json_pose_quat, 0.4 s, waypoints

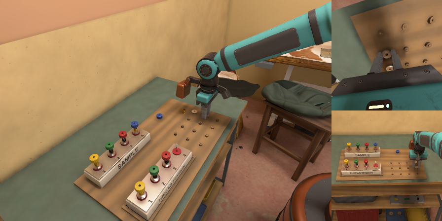R 708 -173 748, 0 0 -100, 28 96 0, 25. Camera 646 530 1279, 27 -76 -59, -95 -30 -4
{"arm": {"position": [0.708, -0.173, 0.748], "rotation": [0.001, 0.142, 0.990, -0.002], "gripper": 0.025}}

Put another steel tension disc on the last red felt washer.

{"arm": {"position": [0.713, -0.147, 0.786], "gripper": 0.000}}
